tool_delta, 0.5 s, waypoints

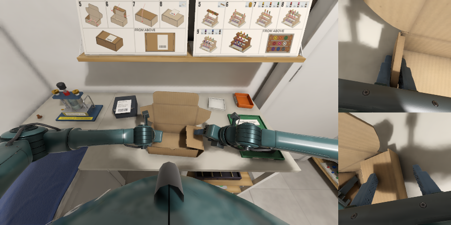R 153 474 316, -37 77 51, 87 48 -9, 68. L -82 523 354, 2 82 57, 99 5 -10, 14. Base. Head 0 46. Camera 546, 0 72 70, 100 0 0

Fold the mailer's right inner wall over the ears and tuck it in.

R499468539478516483489 L494500507500502501499 B500500500 E500500
